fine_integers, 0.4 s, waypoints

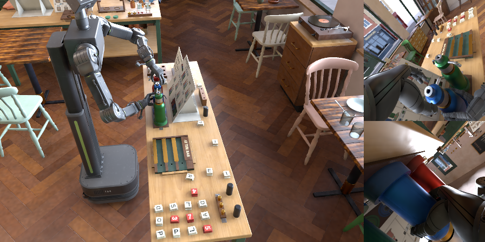R 438 -38 111, 100 -1 0, 1 100 0, 63, tips 12 2 104, 18 78 105, 4 79 105, -10 79 102, -24 80 90. L 435 -36 254, 0 0 -100, -76 65 0, 58, tips 13 -4 105, 20 -75 105, 5 -74 105, -8 -34 56, -18 -33 50. Base. Camera 414 -1614 1312, 8 74 -66, 99 -12 -1
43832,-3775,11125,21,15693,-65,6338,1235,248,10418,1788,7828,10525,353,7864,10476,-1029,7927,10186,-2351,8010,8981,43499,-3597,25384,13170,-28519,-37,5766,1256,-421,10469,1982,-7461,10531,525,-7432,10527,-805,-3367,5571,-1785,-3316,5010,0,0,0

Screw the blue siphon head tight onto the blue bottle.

43795,-3825,11116,40,15701,8,4947,1249,3613,9936,1775,6077,10535,340,6984,10439,-1017,7361,10289,-2273,7702,9129,43542,-3619,21754,15566,-27272,-48,5672,1310,-433,10460,1982,-7314,10531,525,-7291,10528,-811,-3446,5522,-1772,-3325,5009,-5,42,-1
